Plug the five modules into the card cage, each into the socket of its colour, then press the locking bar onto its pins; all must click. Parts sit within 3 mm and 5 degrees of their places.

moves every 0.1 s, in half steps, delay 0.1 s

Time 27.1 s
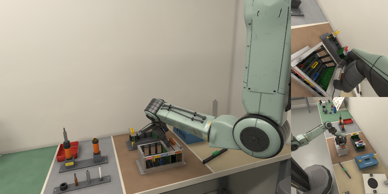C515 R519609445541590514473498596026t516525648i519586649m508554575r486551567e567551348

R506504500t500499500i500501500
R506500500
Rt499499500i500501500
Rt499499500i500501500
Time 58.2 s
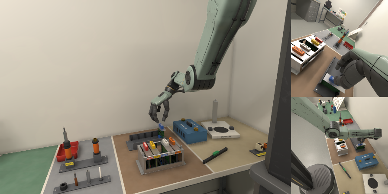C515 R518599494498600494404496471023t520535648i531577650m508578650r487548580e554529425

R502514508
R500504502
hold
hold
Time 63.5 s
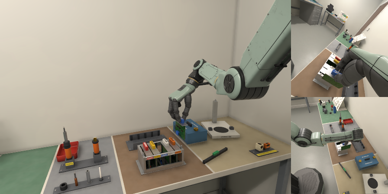C515 R539581450498600495404496472008t519540649i530567651m508568649r487552567e574528382

R490500498500506500500
R482498494500514500500
R478496492500532500500
R478496492500548500500
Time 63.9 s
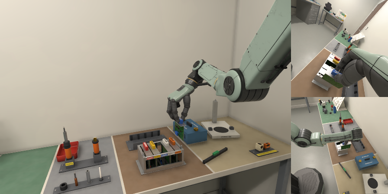C515 R536581450498600495402497481008t519540649i530567651m508568649r487552567e574531377

R480498492500558500500
R482498494500564500500
R484498494500566502500
R486498494500566502500
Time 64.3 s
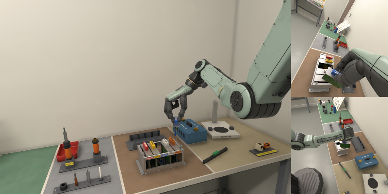C515 R532580449496600495402497520008t519540649i530567651m508568649r487552567e574538366

R488498494500564500500
R486498494500564500500
R486500496500564502500
R488500496500564500500
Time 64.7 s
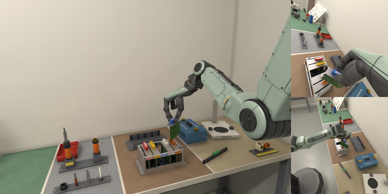C515 R529580448493600497424497565008t519540649i530567651m508568649r487552567e573545351

R488500494500562500500
R486498494500560500500
R488498496500558500500
R488500496500558500500
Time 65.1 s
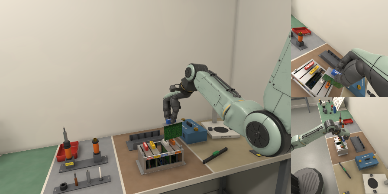C515 R527580446492600500463497593008t519540649i530567651m508568649r487552567e571548341

R486500496500560500500t504527490i497483493m500490496
R486498496500560500500
R486498496500560500500
R486500496500562500500
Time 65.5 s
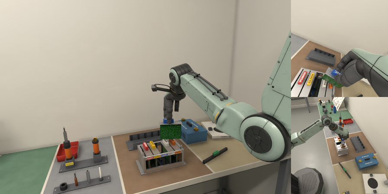C515 R524580446492600504509497600008t519540649i530567651m508568650r487552567e567548339

R486500496500564500500
R486498496500566500500
R484498494500566500500
R482498494498566500500
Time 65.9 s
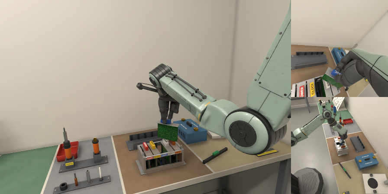C515 R521579445494600508555496583008t519540649i530567651m509568650r487552567e559545344

R480500494498566500500
R478502494498562500500
R476504494498554500500
R476512494498538500500t505527490i498484493m499489495
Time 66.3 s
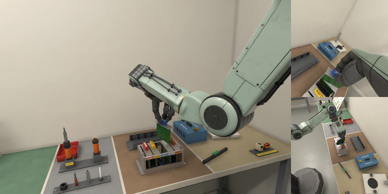C515 R517579444498599510588496547008t519540649i530567651m509568650r487552567e547538354

R480520494498522500500
R490526496
R496524498
hold
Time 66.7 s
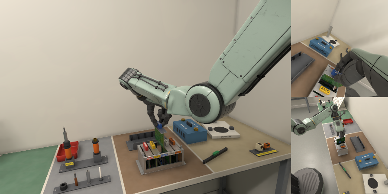C515 R513584442501599510596496528008t519540649i531567651m509568650r487552567e541534359

hold
R500500500
hold
hold
R502502500500502500500
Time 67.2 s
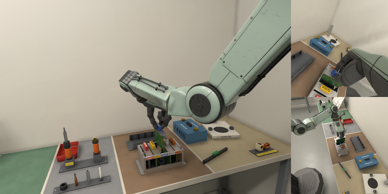C515 R513585442501600510596497529008t519540649i531566651m509568650r487552567e541534359

R502502498500504500500
R502502498500506500500
R502502498500508502500
R502504498500508502500t506528490m498488494
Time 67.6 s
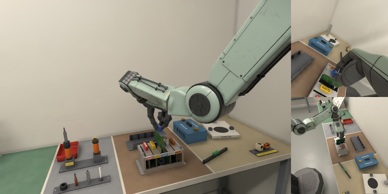C515 R513586442501600510597497526008t519540649i531566651m509568650r487552567e541533360

R502504498
R500508498500502500500
R500510498
R500508498
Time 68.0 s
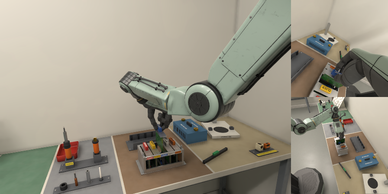C515 R513587442500600510598497522008t519540649i531567651m507568650r487552567e540533360

R502504496
R500506500496500498500
R498508504494500498500
R498510508492500498500
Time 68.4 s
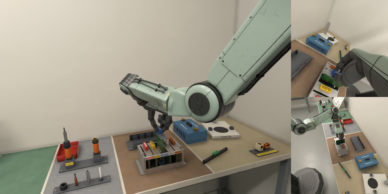C515 R513589441501600508598497522008t519540649i531567651m507568650r487552567e540532361

R498512512492500498500
hold
R498514506
hold
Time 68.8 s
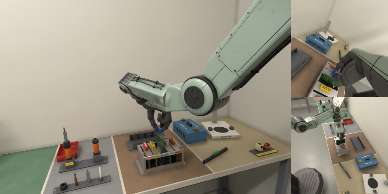C515 R513588442502600505598497522008t519540649i531566650m507568650r487552567e538530364

hold
R498506504
R498498504
R500490500504500500500
R502482494508500502500
